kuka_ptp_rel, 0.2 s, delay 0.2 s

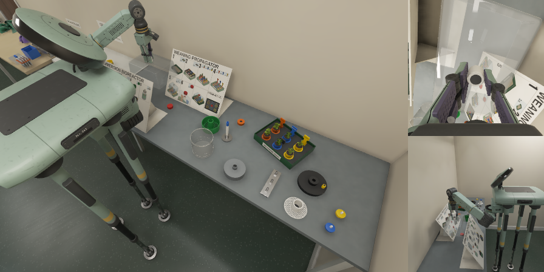R joints -84 113 57 103 58 114 41, 577 168 1099, 0 0 -100, 96 27 0, 27. Torso joints 605. Base. Camera -124 -732 1736, 49 39 -78, 57 -82 -5

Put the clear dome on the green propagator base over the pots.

PTP_REL {A1 -0.04, A2 -0.05, A3 0.00, A4 -0.03, A5 0.02, A6 0.01, A7 0.07}
GRIP(0.1)
SET_base({forward 0.0, left -35.8, turn_left 0.04})
